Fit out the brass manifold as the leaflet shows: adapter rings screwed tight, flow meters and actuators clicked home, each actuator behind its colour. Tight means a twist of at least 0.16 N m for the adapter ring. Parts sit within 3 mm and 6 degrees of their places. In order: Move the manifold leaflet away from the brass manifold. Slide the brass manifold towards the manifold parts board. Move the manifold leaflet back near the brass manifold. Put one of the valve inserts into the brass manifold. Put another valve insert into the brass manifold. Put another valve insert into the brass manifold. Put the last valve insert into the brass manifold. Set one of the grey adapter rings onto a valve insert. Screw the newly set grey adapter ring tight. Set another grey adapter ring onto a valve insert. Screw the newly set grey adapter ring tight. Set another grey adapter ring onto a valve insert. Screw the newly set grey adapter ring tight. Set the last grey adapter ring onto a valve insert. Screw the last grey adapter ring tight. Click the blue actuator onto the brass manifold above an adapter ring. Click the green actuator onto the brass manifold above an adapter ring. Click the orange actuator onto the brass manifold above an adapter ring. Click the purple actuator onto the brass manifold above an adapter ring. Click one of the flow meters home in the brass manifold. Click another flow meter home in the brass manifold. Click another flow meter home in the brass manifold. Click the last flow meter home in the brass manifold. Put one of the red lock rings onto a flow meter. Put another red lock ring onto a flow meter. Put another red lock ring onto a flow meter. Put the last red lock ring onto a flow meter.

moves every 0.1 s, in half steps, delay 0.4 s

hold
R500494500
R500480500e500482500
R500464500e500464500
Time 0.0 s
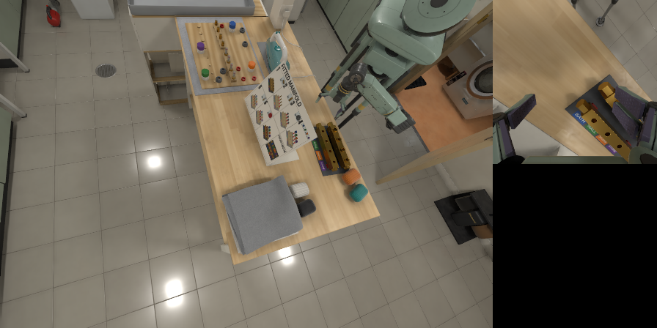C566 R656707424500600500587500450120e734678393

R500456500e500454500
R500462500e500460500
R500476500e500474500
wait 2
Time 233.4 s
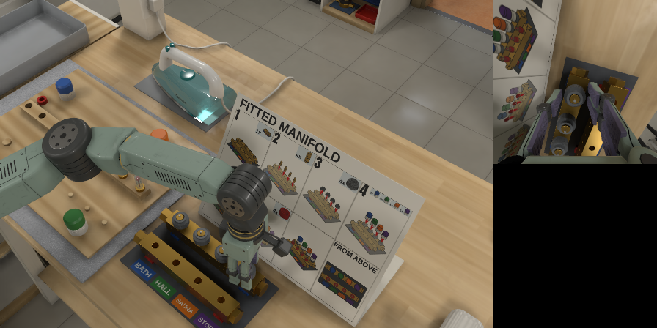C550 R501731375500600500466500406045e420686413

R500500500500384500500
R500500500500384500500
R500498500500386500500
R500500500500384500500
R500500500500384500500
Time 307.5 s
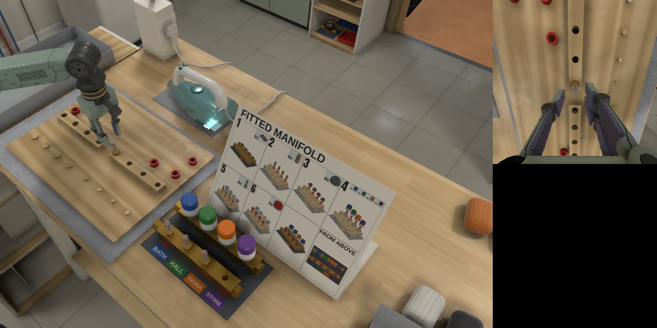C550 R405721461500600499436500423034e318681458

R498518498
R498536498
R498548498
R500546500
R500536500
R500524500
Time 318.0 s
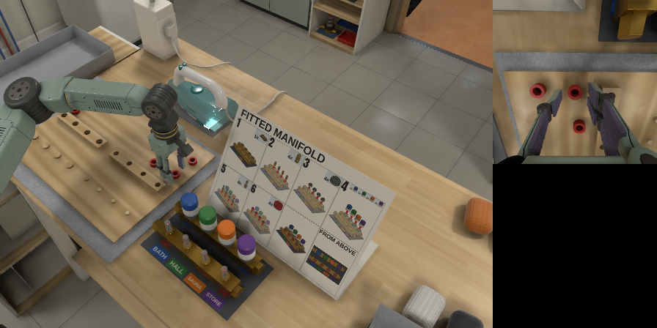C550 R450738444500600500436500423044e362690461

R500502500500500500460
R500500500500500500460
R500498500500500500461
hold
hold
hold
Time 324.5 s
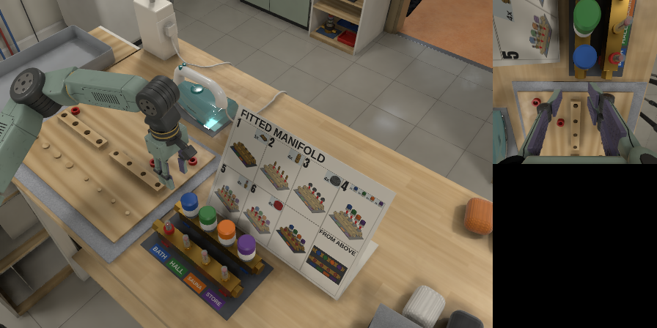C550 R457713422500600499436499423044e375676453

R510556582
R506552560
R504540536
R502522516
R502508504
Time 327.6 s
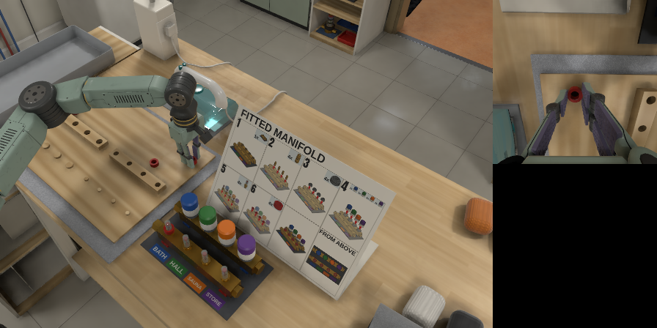C550 R461738456500600500436500423024e371690459

R504430426
R506444412
R506460400
R506472396
R506484394
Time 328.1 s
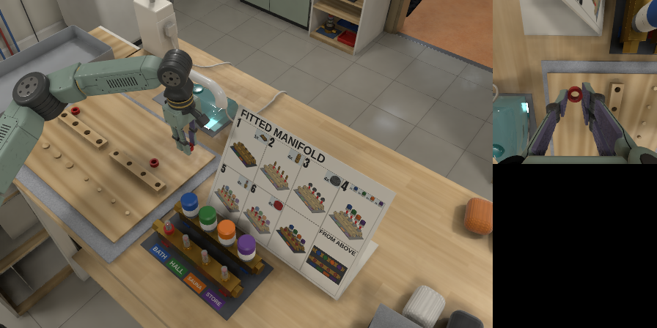C550 R461717449501600500436500423024e374680455

R506494394
R506502394
R506508394
R508514394e542502474
R508520394
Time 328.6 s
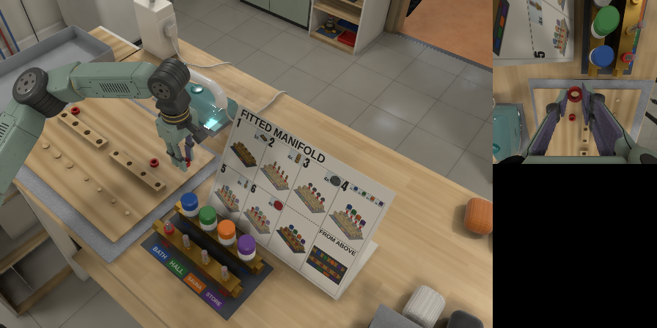C550 R462707424500600500436500423024e379673449

R506528400
R504532412
R504536434
R504532460
R502520482
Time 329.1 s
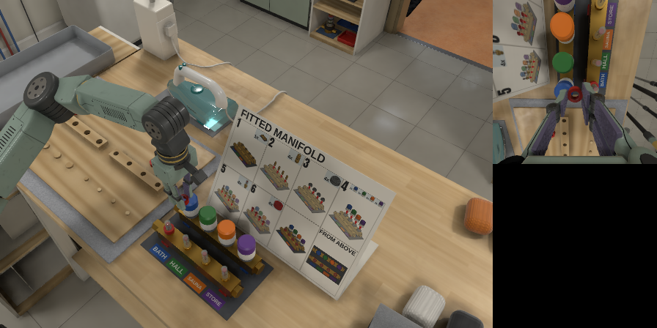C550 R464709397500600500436500423024e389671442

hold
hold
hold
R500510500
R500520500
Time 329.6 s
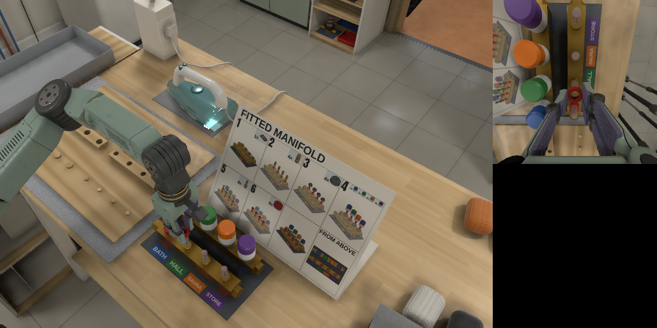C550 R464717382500600500436500423024e395673438

R502528500
R502528500
R500534500
R498534500
R498528500
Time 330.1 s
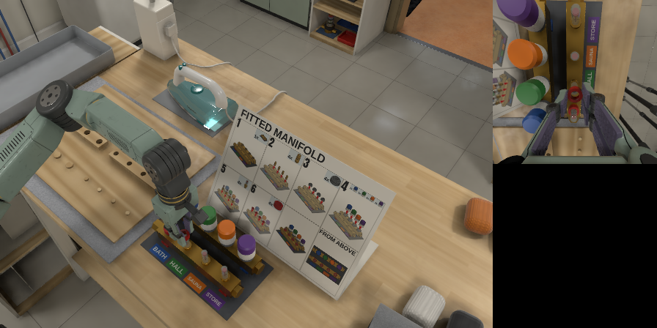C550 R464719382500600500436500423024e396674438

R498524500
R498520500
R498516500
R498510500
hold
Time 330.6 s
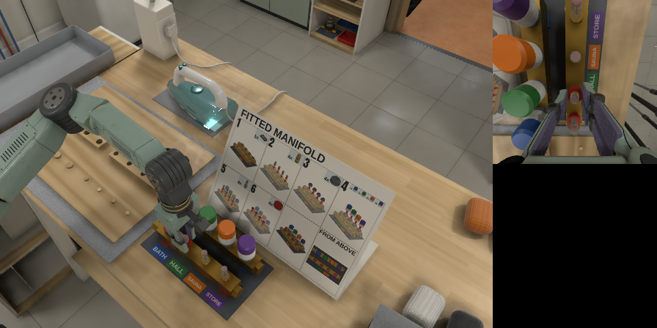C550 R465727382501600500436500423024e396677440

hold
R498504500
R498500500500500502516
hold
hold
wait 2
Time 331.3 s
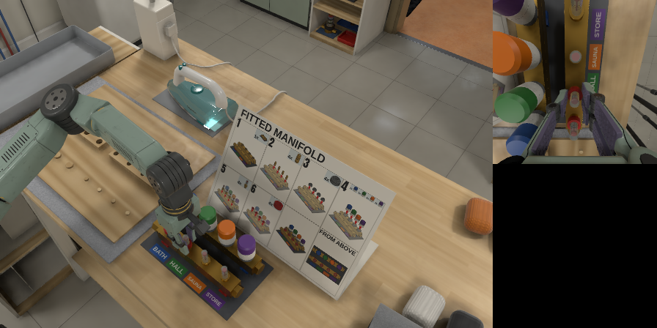C550 R465729382501600500436500423024e396678440

hold
R502496500
R500476500
R500452502
R498434506
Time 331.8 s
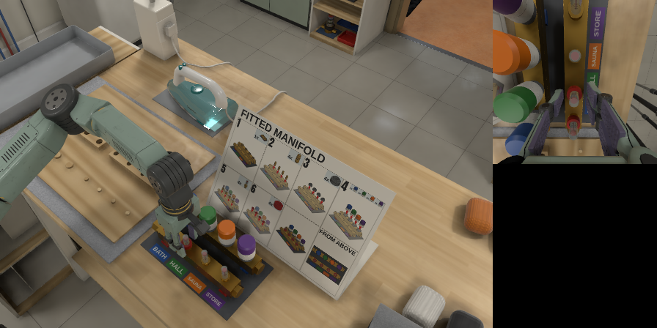C550 R464729382500600500436500423040e396678440

R494428512
R482440542
R468462574
R458484598
R454498600
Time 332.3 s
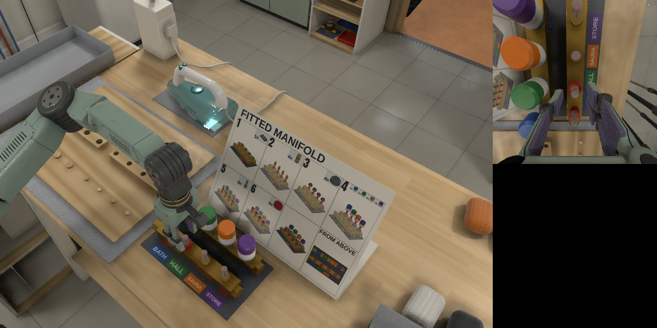C550 R464720382500600500436500423040e395674439

R456508600
R456514602
R454520604
R454524602
R456526600
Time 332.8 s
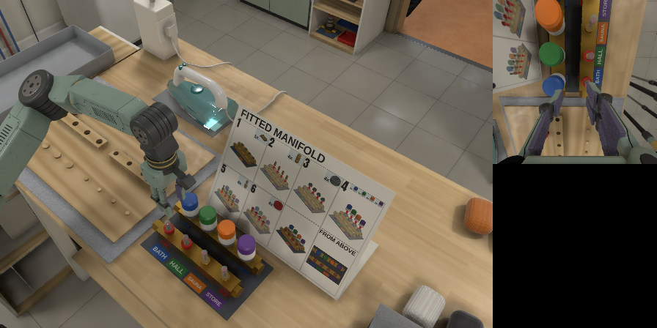C550 R456711401500600500436500423040e382672447

R456530600
R458534596
R458542596e432522518
R460550590e436508510
R464554580502500500500e444512508
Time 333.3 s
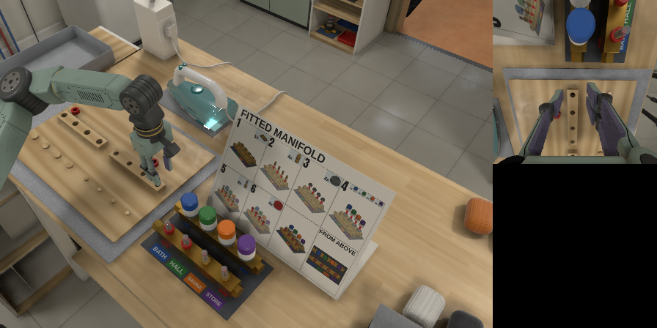C550 R445716427500600499436500423040e363679458

R476550556
R486544532
R496526512
hold
hold
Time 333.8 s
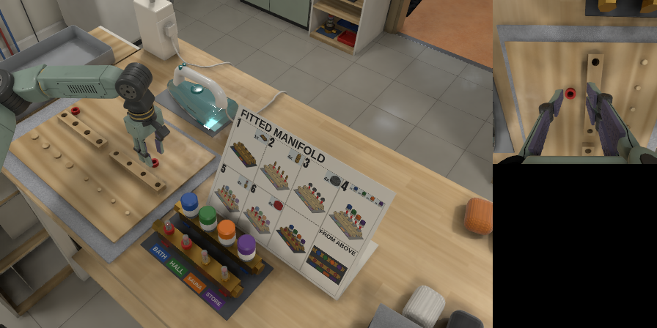C550 R435728451500600500436500423040e347684462

hold
hold
R498514498
R498526496
R498530496
R498520498
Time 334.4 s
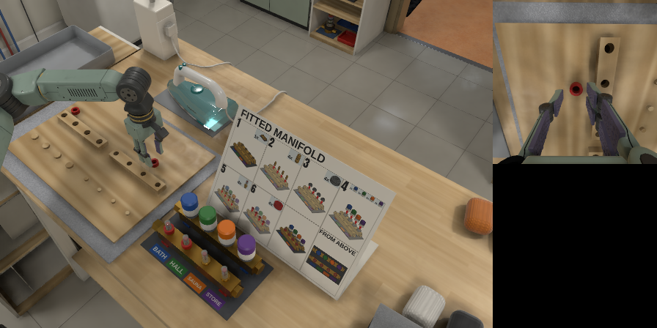C550 R433734455500600500436500423040e345687463

R498510500
hold
hold
R500500500500500500460
hold
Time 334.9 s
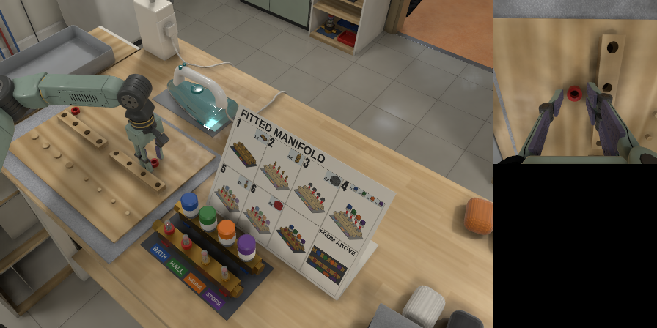C550 R433739454500600500436500423040e344689464

hold
hold
hold
hold
hold
hold
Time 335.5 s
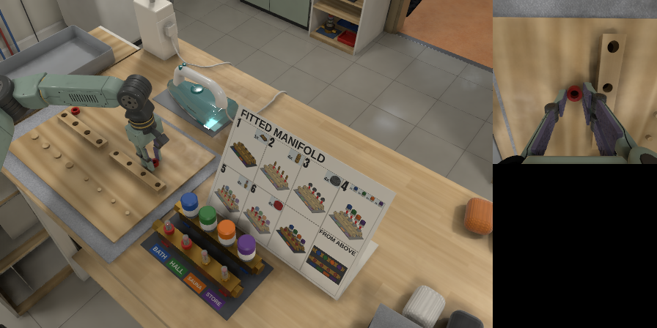C550 R433739454500600500436500423025e344690464

R502488498
R502468496
R510446482
R520434462
R532432440
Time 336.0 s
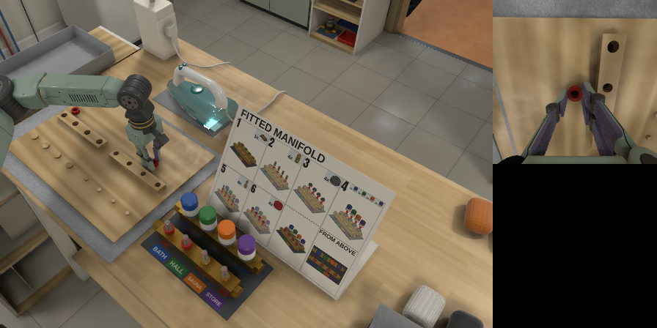C550 R433739454500600500436500423024e344690464

R540438426
R544448418
R546454412
R546462412
R548466410
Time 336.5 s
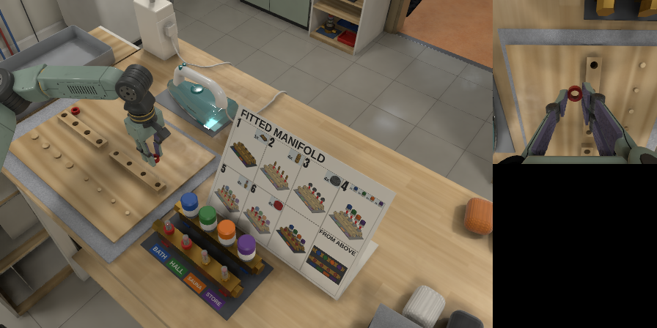C550 R438724445500600500436500423024e349682461

R550470410
R550472406
R550476406
R550482406
R550486406
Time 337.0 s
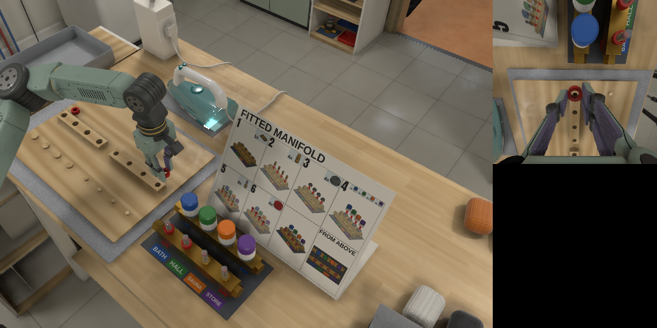C550 R449714422500600500436500423024e366673455

R550490406
R550494404
R552500402e582520448
R548512410e578530452
R546528416
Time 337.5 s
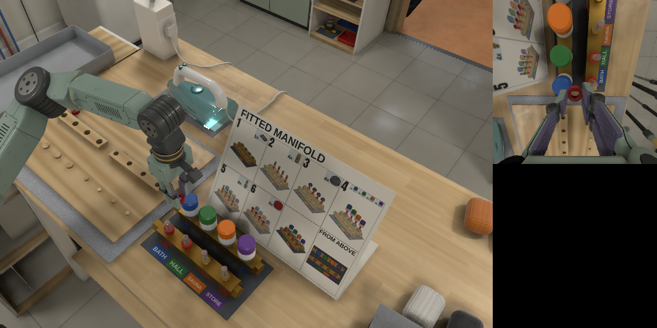C550 R462708398500600500436500423024e384668443

R536538434
R522542458
R510532484
R502516498
R500504500
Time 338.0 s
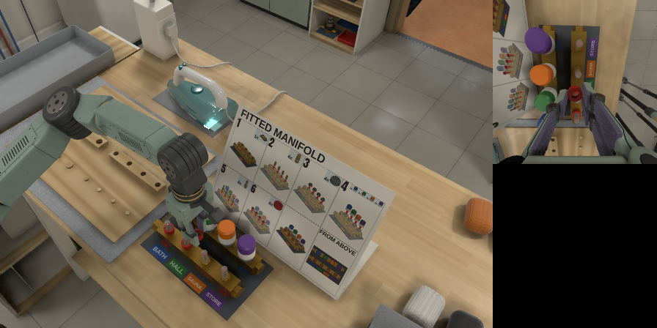C550 R474711375499600500436500423024e403671429

hold
hold
R500510504
R500518504
R502526504
R502528502
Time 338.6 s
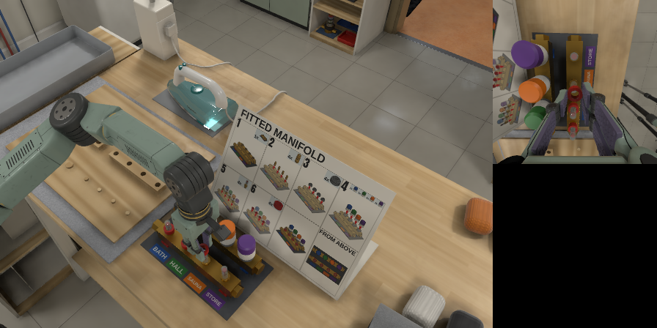C550 R476717371500600500436500423024e407673427

R500534500
R500532500
R498526500
R498524500
R500522500
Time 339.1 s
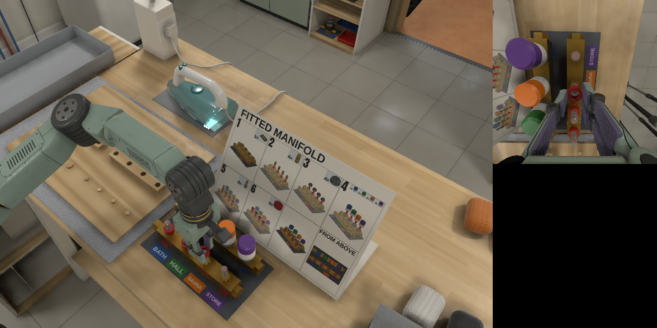C550 R476721372500600500436500423024e407675428

R500516502
R500508500
hold
hold
R500504502
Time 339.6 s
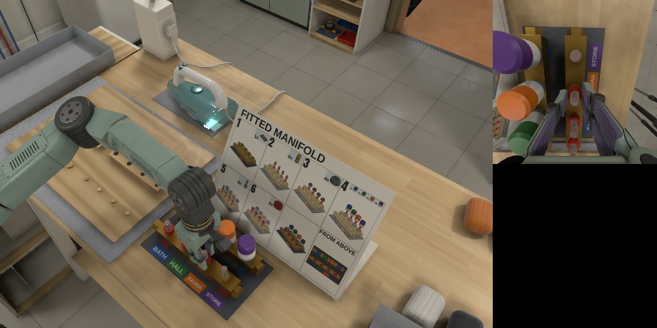C550 R476728372500600500436500423024e407678429

R500502502500500500516
R500500502
hold
hold
hold
hold
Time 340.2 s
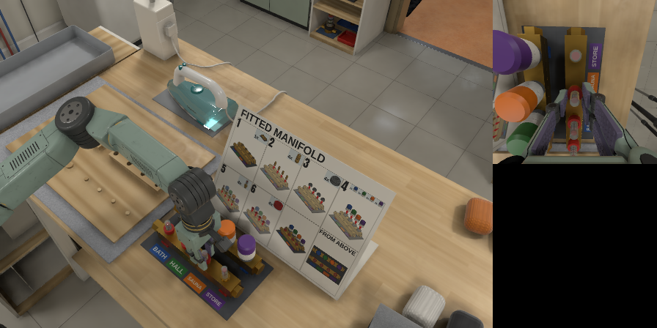C550 R476729372500600500436500423026e407679429

R500496500
R500476500
R498452500500500500504
R496436502
R490436510500498500500
R472452532500486500500
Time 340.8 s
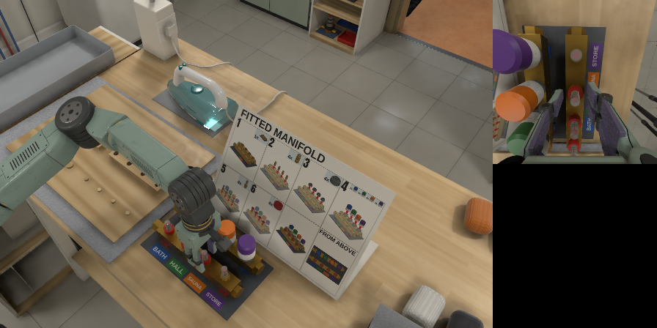C550 R476728372500600500436500423040e407678430

R452468558500472500500
R436482578500464500500
R428490586500462502500
R426496588500462502500
R426502588500464502500
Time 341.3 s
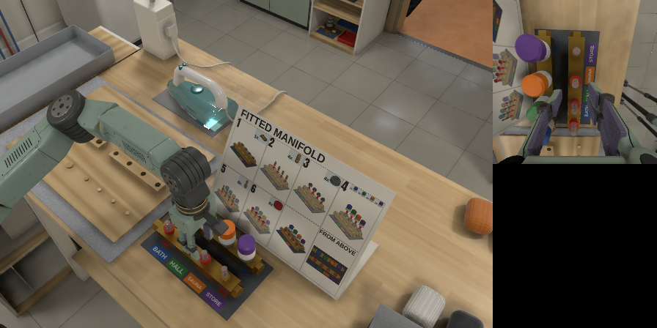C550 R474715374501600500439500421044e404672430

R424504592500464502500
R424506590500466502500
R424506588500466502500
R424508590500466502500
R424508590500466502500
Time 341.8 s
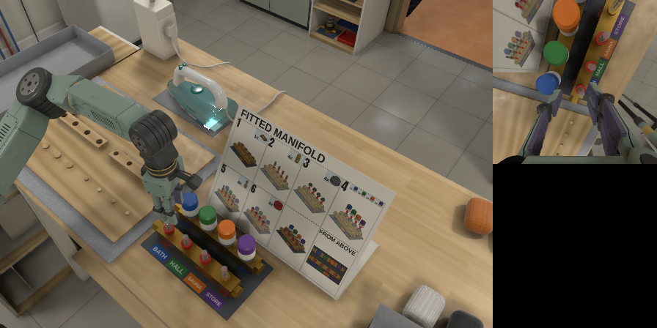C550 R456712396501600500467501406044e382669445

R426510588500468502500
R426510588500468500500
R426512590500468500500e406524512
R424512590500466502500e408524506
R426514588500468502500e414518498
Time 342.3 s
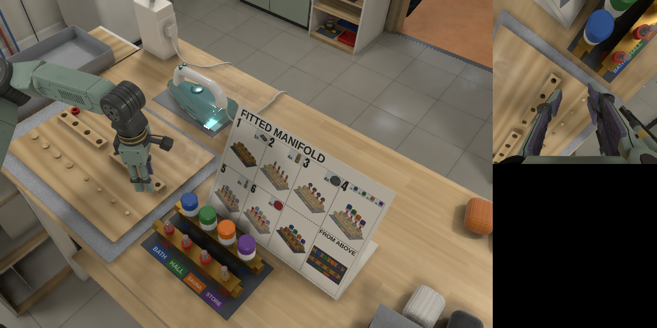C550 R437714419501600500497500400044e355670455

R426514588500468502500
R428514586500468502500
R426514590500468502500
R426514588502468500500
R424516590502466500500
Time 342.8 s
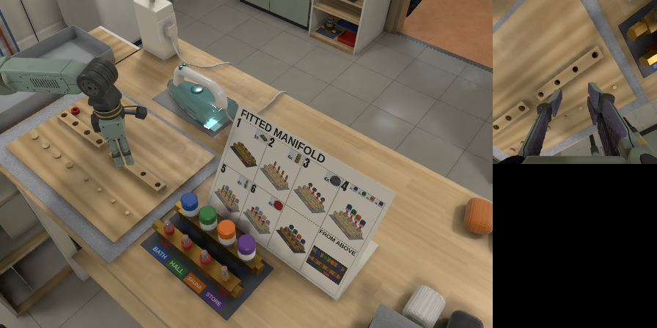C550 R418717443501600500526500403044e330675458

R428516586500468500500
R426518588500466502500
R428518586502466502500
R424520588502466502500
R426520590502466500500
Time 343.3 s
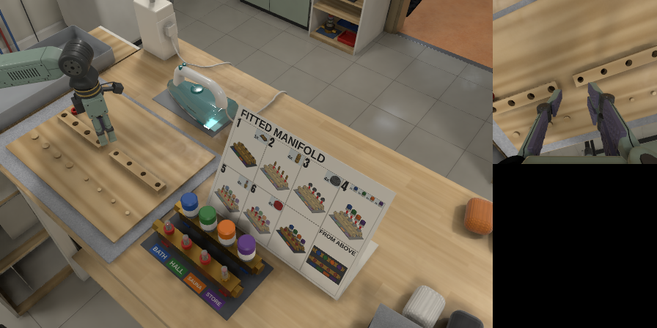C550 R399720465501600500552500415044e311679455

R428522588500464500500
R430522584500464500500
R432524582502462500500
R438526576502462500500
R450528560502468502500
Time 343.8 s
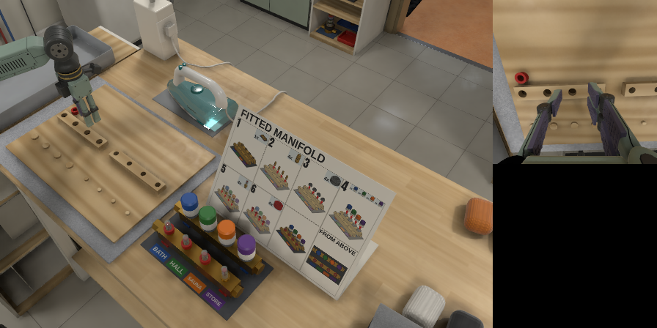C550 R380725489500600500576500435044e300682451

R468526540502476502500
R486516518
R496506506502496500500
hold
hold
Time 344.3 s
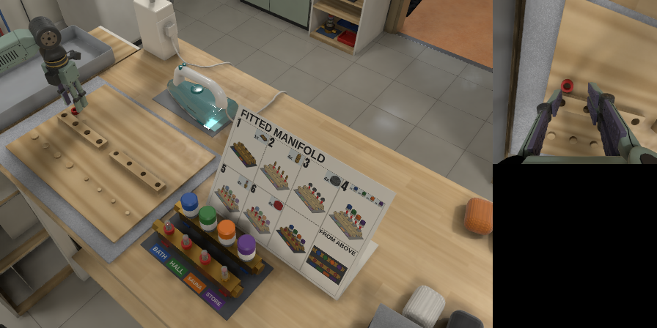C550 R364732509501600499593499462044e297686450

R500512498500502500495
R500524496500504500500
R500528496
R500518498
R500510500
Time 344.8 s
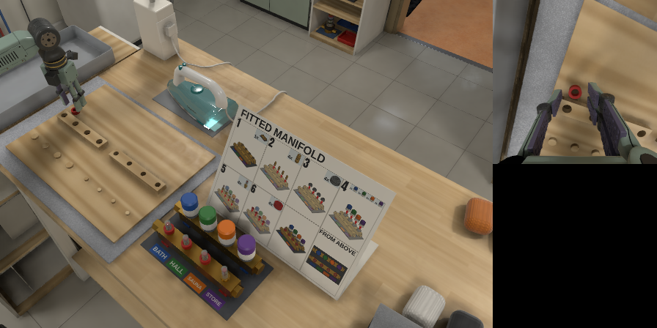C550 R362734511500600500595500467044e296687450

R500504500
hold
R500498500500500500461
hold
R500500500
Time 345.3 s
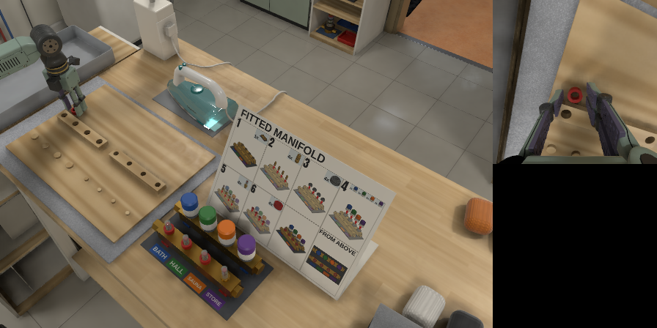C550 R362739510500600500594500466039e295689450

hold
hold
hold
hold
hold
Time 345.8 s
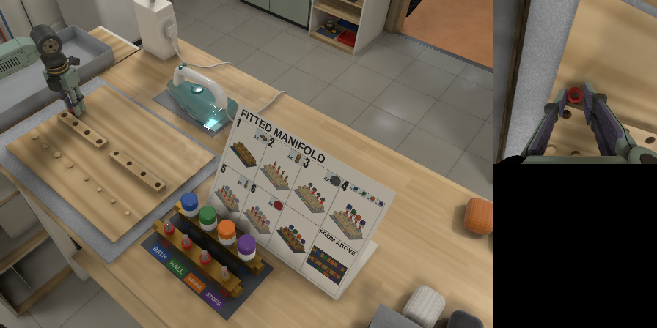C550 R362739510500600500594500466025e295689450

R500498500
R502480498
R508460492
R528450468
R548452444e508478498
